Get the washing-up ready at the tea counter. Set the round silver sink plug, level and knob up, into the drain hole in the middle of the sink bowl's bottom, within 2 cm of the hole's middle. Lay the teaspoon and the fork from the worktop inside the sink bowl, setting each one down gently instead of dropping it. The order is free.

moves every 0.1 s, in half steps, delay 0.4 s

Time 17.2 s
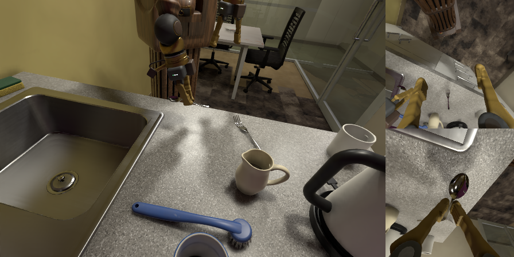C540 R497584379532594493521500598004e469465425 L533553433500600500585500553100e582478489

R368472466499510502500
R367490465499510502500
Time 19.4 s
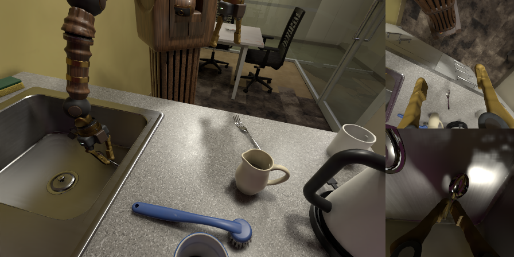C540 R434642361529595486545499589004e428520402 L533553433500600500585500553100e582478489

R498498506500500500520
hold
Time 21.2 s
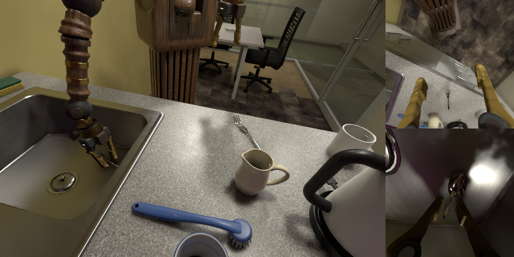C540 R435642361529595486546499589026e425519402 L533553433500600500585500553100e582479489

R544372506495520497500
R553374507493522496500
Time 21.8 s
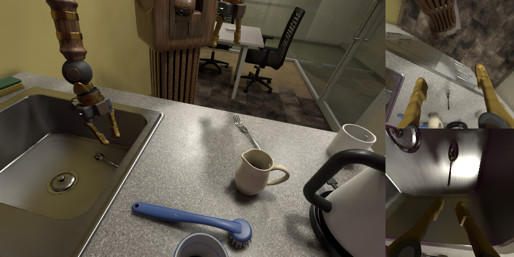C540 R442611361529593478557501582026e419488405 L533553433500600500585500553100e582478489

R619456518493522496500e532514488
R626472520493522496500e555534477
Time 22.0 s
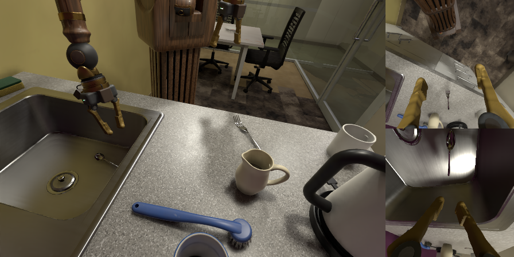C540 R448600361529592475562502578026e419479408 L533553433500600500585500553100e582478489

R629488520493522496500e588538473
R631496517493522496500
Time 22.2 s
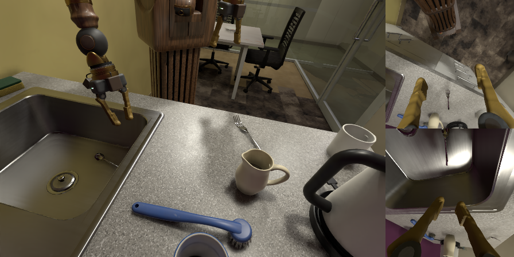C540 R459590361529591471569502573026e417473411 L533553433500600500585500553100e582478489

R632500515493520496500
R632502515494520494500
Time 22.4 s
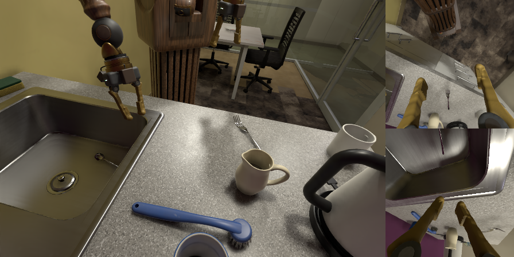C540 R469586361528590467573502568026e416475410 L533553433500600500585500553100e582478489

R632500512494520494500
R632500512494520494500
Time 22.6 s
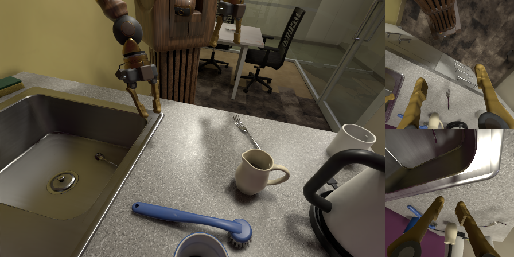C540 R478585362527590464577503564026e419476409 L533553433500600500585500553100e582478489

R632500512494520494500
R632500512493520496500
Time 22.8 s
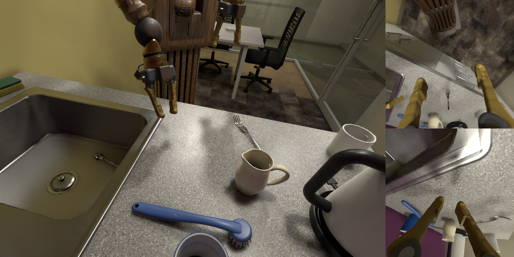C540 R490585362525589461581503559026e427478407 L533553433500600500585500553100e582479489

R632498512493518496500
R630498511493518496500
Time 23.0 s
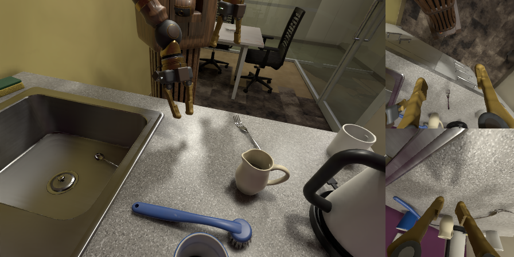C540 R505585363524587457585503553026e443481407 L533553433500600500585500553100e582479489

R625498512494518494500e608588532
R613498511494516494500e597594535
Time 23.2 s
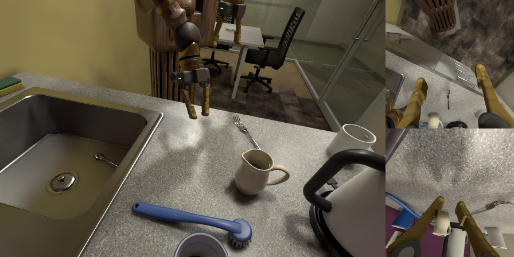C540 R517586363523586455588502548026e454483409 L533553433500600500585500553100e582479489

R594496511494514494500e583592534
R567496509495510497500e566584530
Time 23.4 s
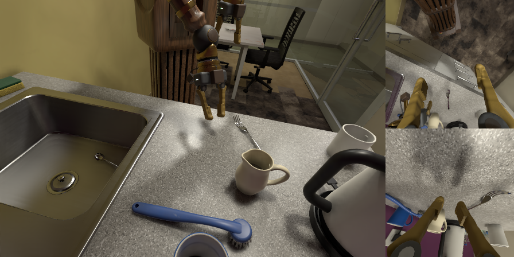C540 R526586363521585453590502544026e459485410 L533553433500600500585500553100e582479489

R534494506497506498500
R511494505
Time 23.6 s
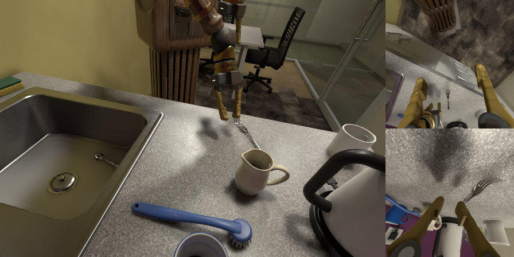C540 R540586364519584450593501538026e473492415 L533553433500600500585500553100e582478489

hold
hold
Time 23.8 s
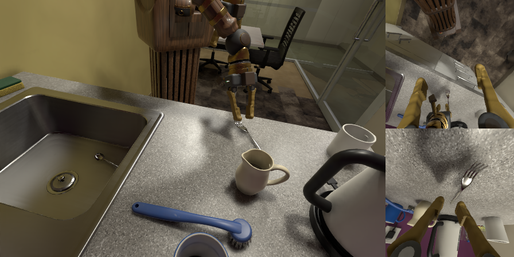C540 R547586364518584448594501534026e476494417 L533553433500600500585500553100e582478489

hold
hold
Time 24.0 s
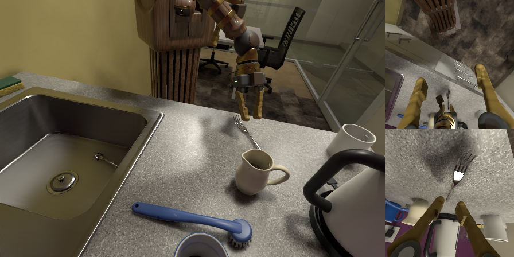C540 R552586365517583447595500532026e480497419 L533553433500600500585500553100e582478489

hold
hold
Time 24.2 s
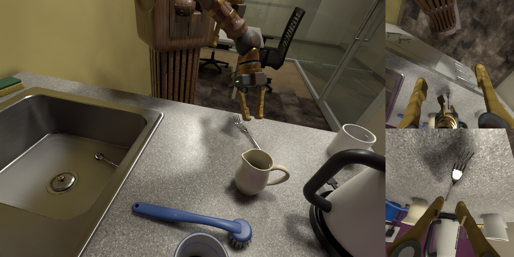C540 R552586365518583447595500532026e480497419 L533553433500600500585500553100e582478489

R495496504
hold
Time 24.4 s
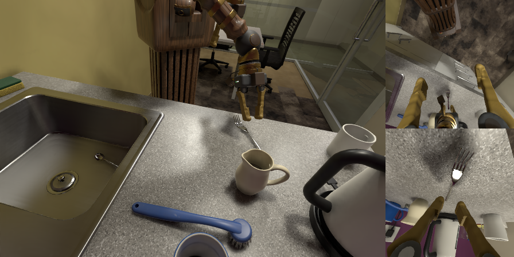C540 R552586365518583447595500532026e480497419 L533553433500600500585500553100e582478489

hold
hold
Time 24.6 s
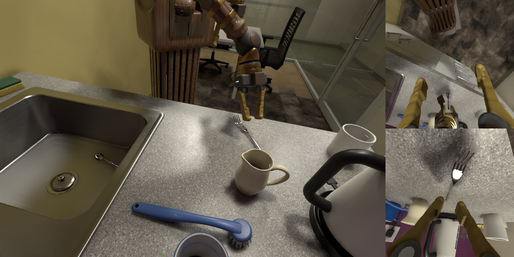C540 R552586364518583447595500532026e480497419 L533553433500600500585500553100e582478489

R499522502
R501546496
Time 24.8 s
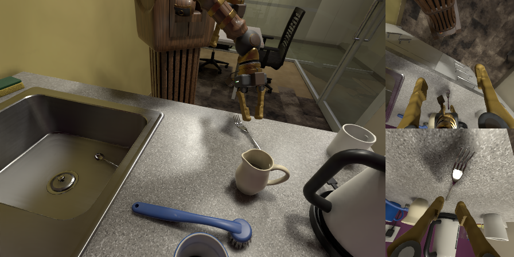C540 R552586364518583447595500532026e480497419 L533553433500600500585500553100e582478489

R502564494
R502560494498498499500
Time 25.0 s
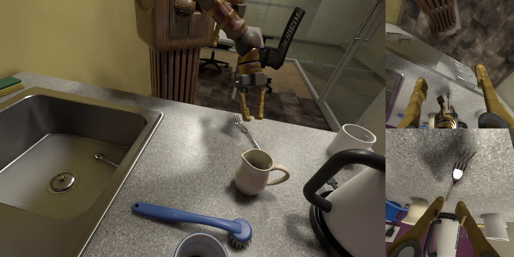C540 R552586364518583447595500532026e480497419 L533553433500600500585500553100e582478489

R499548497
R497534501
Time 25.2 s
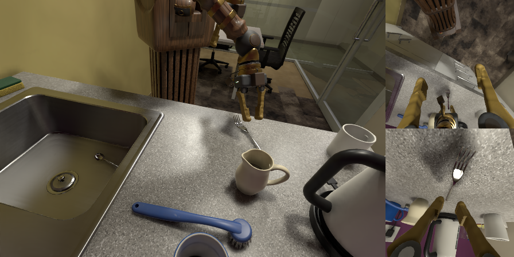C540 R552586364518583447595500532026e480498419 L533553433500600500585500553100e582478489

R495518504
hold
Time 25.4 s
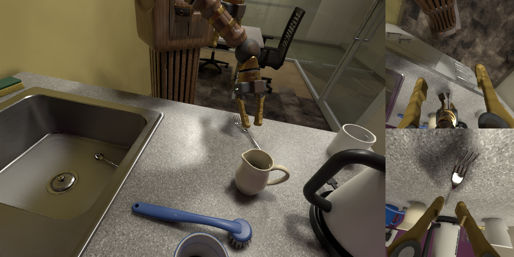C540 R553594362517583447595500532026e482507420 L533553433500600500585500553100e582478489

hold
hold
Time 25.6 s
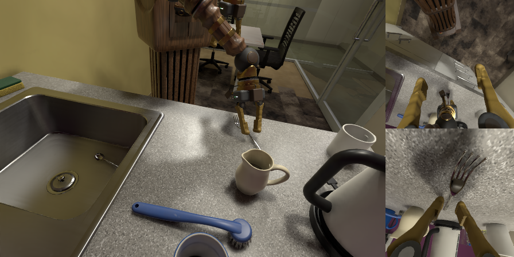C540 R553598361518583447595500532026e483509420 L533553433500600500585500553100e582478489

R493498510500500500490
R493498510500500500490
